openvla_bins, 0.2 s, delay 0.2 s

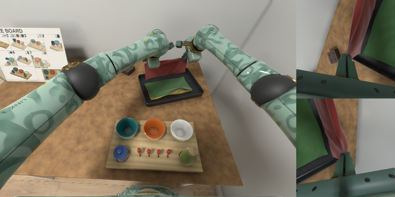R 201 -228 674, -13 6 99, -20 -98 3, 2. L 5 -188 644, -13 6 99, 19 98 -3, 2. Base. Head 0 52. Camera 544, 0 -62 -78

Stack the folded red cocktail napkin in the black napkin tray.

128 128 130 129 128 128 10 128 128 129 129 128 128 11 128 128 128 128 128
